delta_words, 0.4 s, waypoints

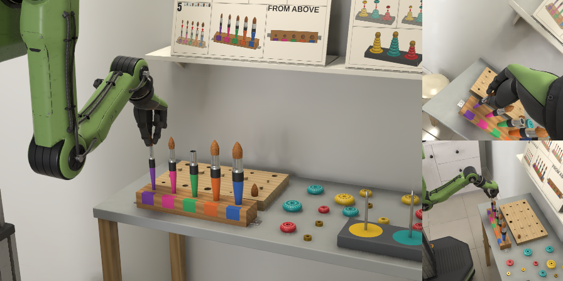R -167 532 1630, 0 100 1, 37 -1 93, 2, tips 16 39 124, 25 56 126, 6 56 125, -10 43 57. Base. Camera 707, -1 31 95, 100 3 0

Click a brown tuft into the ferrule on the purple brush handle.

R right 0 tipaway 0 open 13t500493500i500508499m500508500r500498503 B500500500
